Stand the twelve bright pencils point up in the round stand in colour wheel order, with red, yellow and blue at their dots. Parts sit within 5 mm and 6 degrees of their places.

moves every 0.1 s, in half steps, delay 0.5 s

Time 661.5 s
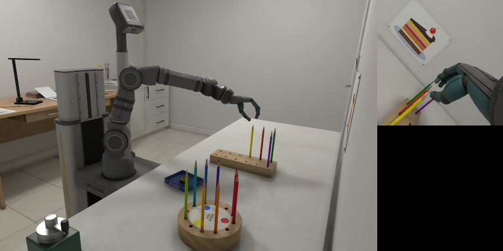C516 R567567510546586481580450466016t513525604i520554605m505553605e446531517

R500516498t499500500i500499500
Rt500502499i500498499m500498499
Rt500502500i500498500m500499500
Rt500503500i500498500
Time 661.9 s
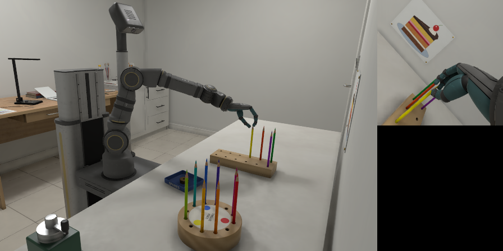C516 R567575510546586481580450466008t513528604i520551605m505548605e447531518

hold
Rt500504499i499497499m500498499
Rt500506498i499497499
Ri499497499m500497499
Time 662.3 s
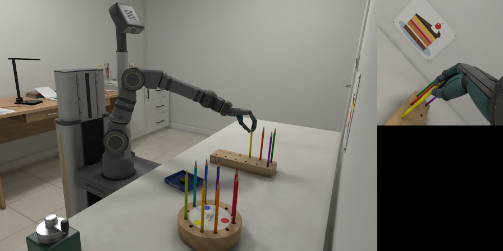C516 R567578511546586481580450466004t513530604i520548605m505546605e448531518

Ri499496499
hold
hold
R501486496504500511500
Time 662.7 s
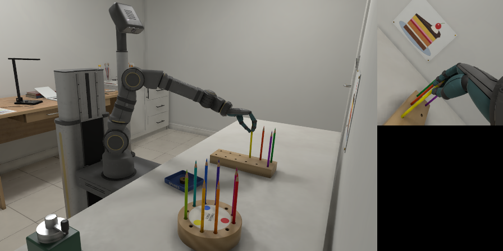C516 R567578511546586481580450466002t513532605i520547605m505546605e448531518

R505472493508500525500i500497499
R507454495514500536500
R506444499517498540500t500504499
R502442502516496532500i499498499
R501448504512496522500
R498464502
